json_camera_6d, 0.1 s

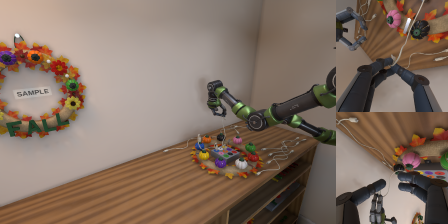R 535 91 1194, -66 52 55, -6 69 -72, 22, tips 0 -20 129, 12 19 131, -12 19 131. L 385 18 1237, 63 66 41, -77 46 44, 0, tips 0 6 144, 12 -7 147, -12 1 144. Base. Camera 630, -3 -95 -31
{"right": {"position": [0.535, 0.091, 1.194], "rotation": [0.749, 0.511, 0.422, -0.060, 0.687, -0.724], "gripper": 0.022, "thumb": [0.000, -0.020, 0.129], "index": [0.012, 0.019, 0.131], "middle": [-0.012, 0.019, 0.131]}, "left": {"position": [0.385, 0.018, 1.237], "rotation": [-0.105, 0.593, -0.798, -0.771, 0.458, 0.442], "gripper": 0.000, "thumb": [0.000, 0.006, 0.144], "index": [0.012, -0.007, 0.147], "middle": [-0.012, 0.001, 0.144]}, "base": [0.000, 0.000, 0.000]}

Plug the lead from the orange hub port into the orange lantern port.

{"right": {"position": [0.563, 0.118, 1.166], "rotation": [0.831, 0.355, 0.428, 0.115, 0.643, -0.757], "gripper": 0.022, "thumb": [0.000, -0.020, 0.129], "index": [0.012, 0.019, 0.131], "middle": [-0.012, 0.018, 0.131]}, "left": {"position": [0.357, 0.019, 1.224], "rotation": [-0.153, 0.545, -0.825, -0.839, 0.369, 0.400], "gripper": 0.000, "thumb": [0.000, -0.010, 0.135], "index": [0.012, 0.011, 0.138], "middle": [-0.012, 0.012, 0.138]}, "base": [0.000, 0.000, 0.000]}
